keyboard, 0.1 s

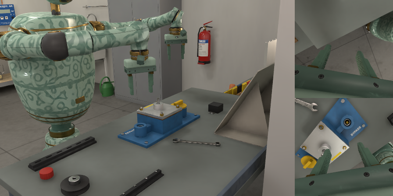R -36 313 1064, 0 100 1, -95 0 -30, 63. L 140 279 1542, 0 100 0, -99 0 -15, 60. Base. Camera 491, -1 31 95, 100 4 0

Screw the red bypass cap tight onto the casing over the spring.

R> r2
